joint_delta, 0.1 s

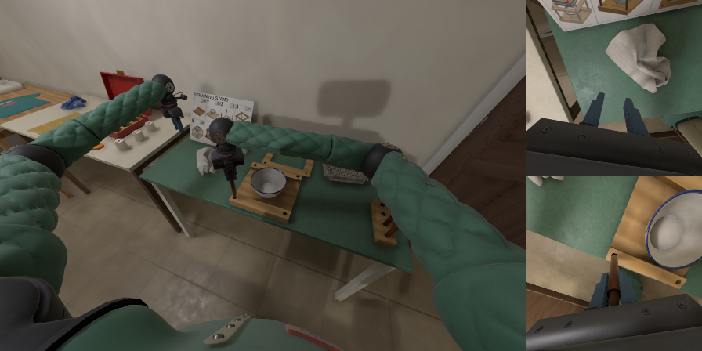R joints 75 8 -83 103 76 -97 69, 615 217 170, 0 0 -100, 40 -92 0, 17. L joints 69 56 -62 77 76 -97 -18, 880 565 202, 0 0 -100, -58 -81 0, 35. Torso joints 680. Base. Camera 146 18 681, 69 10 -71, 15 -99 0

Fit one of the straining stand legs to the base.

R496501496499495504499483 L500500500499500501499500 B500500500
